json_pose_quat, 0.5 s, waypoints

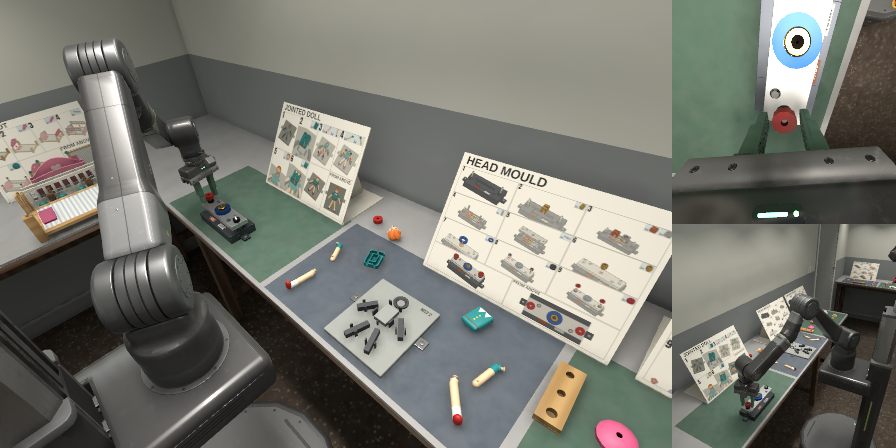R 380 535 82, 0 0 -100, -97 -23 0, 37. Base. Camera 35 -532 687, 50 62 -60, 72 -69 -11
{"arm": {"position": [0.380, 0.535, 0.082], "rotation": [0.000, -0.784, 0.621, -0.001], "gripper": 0.037}, "base": [0.000, 0.000, 0.000]}

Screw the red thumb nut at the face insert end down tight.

{"arm": {"rotation": [0.000, -0.995, 0.096, -0.001]}}
